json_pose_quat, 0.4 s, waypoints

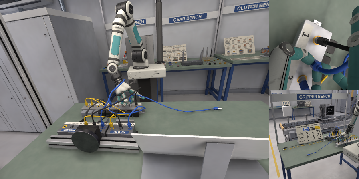R 471 -56 65, 24 38 -89, 85 -52 1, 12, tips 0 -14 133, 100 -33 140, 8 11 130, -4 13 130, -89 -29 145. Base. Camera 1152 86 473, -90 -14 -41, -10 99 -11
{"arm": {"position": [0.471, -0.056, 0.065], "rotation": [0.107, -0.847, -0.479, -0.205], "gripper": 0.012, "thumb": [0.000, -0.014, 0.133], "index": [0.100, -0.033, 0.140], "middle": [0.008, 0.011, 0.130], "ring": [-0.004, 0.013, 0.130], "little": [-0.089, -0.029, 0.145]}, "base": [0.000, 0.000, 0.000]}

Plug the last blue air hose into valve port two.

{"arm": {"position": [0.469, -0.060, 0.063], "rotation": [0.057, -0.863, -0.488, -0.114], "gripper": 0.000, "thumb": [0.000, -0.003, 0.124], "index": [0.100, -0.032, 0.140], "middle": [0.004, 0.005, 0.126], "ring": [-0.003, 0.005, 0.125], "little": [-0.090, -0.029, 0.145]}}
